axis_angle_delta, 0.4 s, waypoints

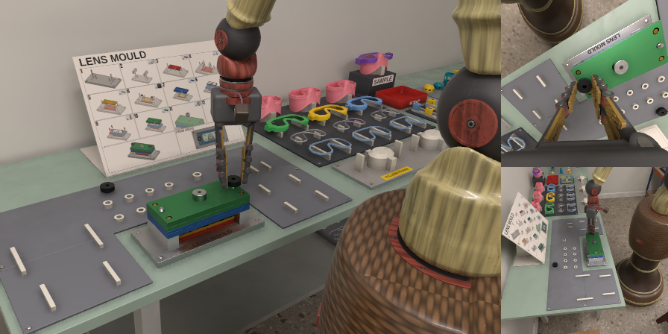R 451 -199 107, 0 0 -100, 83 55 0, 30. Base. Camera 108 604 573, 32 -83 -46, -93 -38 4

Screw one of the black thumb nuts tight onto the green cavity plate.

position: 0.0 0.0 0.1; rotation: 0.00 0.00 -1.00 50.9; gripper: 1.7
base: 0.0 0.0 0.0
